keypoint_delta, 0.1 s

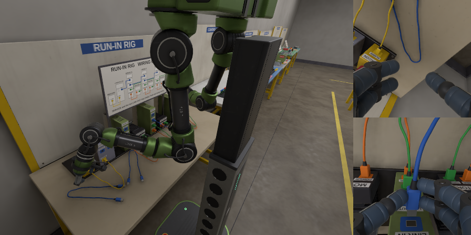R 47 645 1346, -12 99 -1, -45 -7 -89, 9, tips 0 -13 144, 12 14 146, -12 14 146. L -362 600 518, -28 91 31, -19 27 -95, 30, tips 0 24 145, 12 -23 146, -12 -23 147. Base. Camera 843, 2 50 87, 100 -5 0

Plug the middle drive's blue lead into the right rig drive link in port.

R491500508496500489505501506t500510496i500493498m500491497 L500500500500499505499501496t500499500i500500500m500501500 B500500500
